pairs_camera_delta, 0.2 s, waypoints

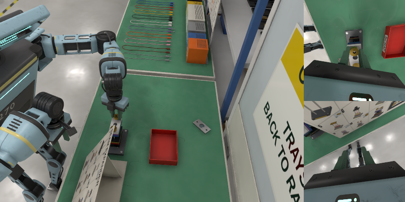R -335 159 946, -4 70 71, -34 66 -67, 44. L -164 69 1167, -4 71 71, 91 31 -26, 27. Base. Camera 1041, 4 -71 -71

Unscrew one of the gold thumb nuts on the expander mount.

R: position x=+0 y=+0 z=+0 | L: position x=+0 y=+0 z=+0 rotation rx=+1.2 ry=-21.2 rz=-21.2 grip=-6 | base forward=+0 left=+0 turn_left=+0.0
